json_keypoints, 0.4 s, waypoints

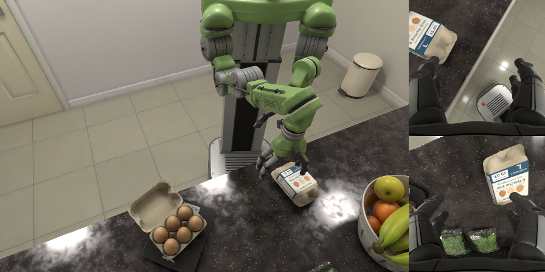R 635 -12 157, 9 -3 -100, -16 99 -5, 115, tips 18 -65 146, 18 65 147, -18 66 147, -18 -65 147. L 437 15 105, 48 -38 -79, -62 -79 0, 126, tips 18 74 146, 18 -74 147, -18 -74 147, -18 74 147. Camera 1111 -242 860, -66 -1 -75, 0 100 -1
{"right": {"points": [623.9, -8.4, 276.8, 645.8, -78.7, 160.6, 624.2, 54.1, 154.2], "thumb": [18.3, -65.3, 146.3], "index": [18.4, 65.4, 146.7], "middle": [-18.4, 65.5, 146.8], "ring": [-18.4, -65.2, 147.1]}, "left": {"points": [379.5, 60.0, 199.6, 392.3, -42.6, 104.5, 482.5, 72.3, 104.9], "thumb": [18.1, 74.2, 146.3], "index": [18.4, -74.1, 146.5], "middle": [-18.4, -74.1, 146.5], "ring": [-18.4, 74.1, 146.5]}}

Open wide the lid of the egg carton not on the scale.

{"right": {"points": [630.4, 69.1, 238.9, 657.9, 5.7, 119.8, 609.0, 131.3, 118.0], "thumb": [18.3, -65.2, 146.3], "index": [18.4, 65.8, 146.6], "middle": [-18.4, 65.0, 146.7], "ring": [-18.4, -65.5, 147.0]}, "left": {"points": [380.8, 62.4, 147.8, 389.5, -40.1, 52.2, 483.1, 72.0, 52.0], "thumb": [18.7, 73.3, 146.7]}}
